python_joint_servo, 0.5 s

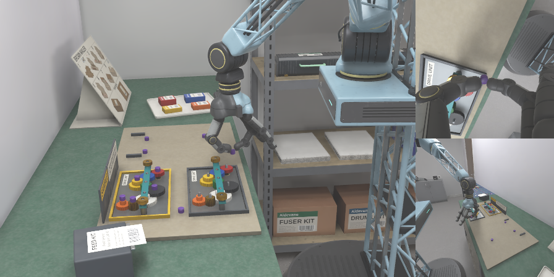R joints -80 51 -67 136 71 49 115, 449 175 66, -3 -2 -100, -91 -42 4, 8, tips 0 -18 158, 30 110 169, 0 13 160, -30 111 168. Torso joints 522. Base. Camera 407 1512 639, 8 -92 -37, -100 -7 -3
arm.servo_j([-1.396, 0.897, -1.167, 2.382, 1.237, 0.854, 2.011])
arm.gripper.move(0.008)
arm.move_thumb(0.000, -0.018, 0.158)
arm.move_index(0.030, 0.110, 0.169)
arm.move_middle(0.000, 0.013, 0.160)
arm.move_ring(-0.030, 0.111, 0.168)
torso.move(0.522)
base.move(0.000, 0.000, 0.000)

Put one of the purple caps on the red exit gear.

arm.servo_j([-1.437, 0.810, -1.133, 2.324, 1.093, 0.792, 1.566])
arm.gripper.move(0.000)
arm.move_thumb(0.000, -0.016, 0.157)
arm.move_index(0.030, 0.116, 0.164)
arm.move_middle(0.000, 0.011, 0.159)
arm.move_ring(-0.030, 0.110, 0.168)
